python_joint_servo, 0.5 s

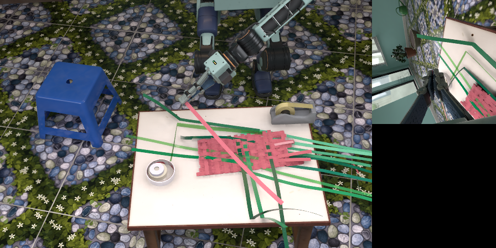R joints -51 77 -67 114 34 4 -42, 579 -216 147, 40 -78 -48, -32 37 -87, 1. Torso joints 19. Camera 1719 -127 1312, -66 -6 -75, -1 100 -7
arm.servo_j([-0.890, 1.345, -1.161, 1.985, 0.589, 0.066, -0.734])
arm.gripper.move(0.001)
torso.move(0.019)

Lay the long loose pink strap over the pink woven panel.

arm.servo_j([-1.102, 1.669, -1.218, 1.956, 0.734, 0.491, -0.450])
